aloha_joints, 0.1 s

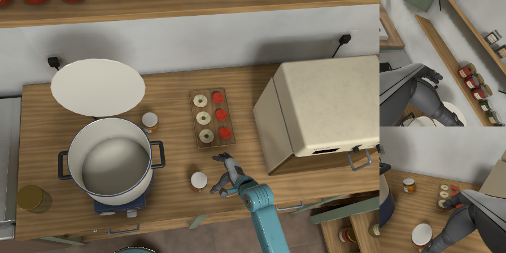R joints -20 51 20 118 62 -59 36, 384 -379 167, 8 48 -87, 96 -28 -7, 96, tips 15 -12 123, 21 106 124, 4 106 125. L joints 130 49 -55 116 -97 103 -19, 378 178 740, 69 -69 -20, -58 -70 42, 96, tips 15 12 123, 21 -106 124, 4 -106 125. Torso joints 482. Camera 141 -176 1240, 37 -12 -92, -14 -99 8
[2.270, 0.851, -0.967, 2.018, -1.687, 1.793, -0.330, 1.00, 0.015, 0.012, 0.123, 0.021, -0.106, 0.124, 0.004, -0.106, 0.125, -0.351, 0.883, 0.350, 2.054, 1.075, -1.023, 0.623, 1.00, 0.015, -0.012, 0.123, 0.021, 0.106, 0.124, 0.004, 0.106, 0.125, 0.482]

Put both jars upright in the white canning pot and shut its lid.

[2.266, 0.854, -0.966, 2.025, -1.688, 1.792, -0.327, 1.00, 0.015, 0.012, 0.123, 0.021, -0.106, 0.124, 0.004, -0.106, 0.125, -0.352, 0.882, 0.348, 2.054, 1.072, -1.020, 0.619, 1.00, 0.015, -0.012, 0.123, 0.021, 0.106, 0.124, 0.004, 0.106, 0.125, 0.482]
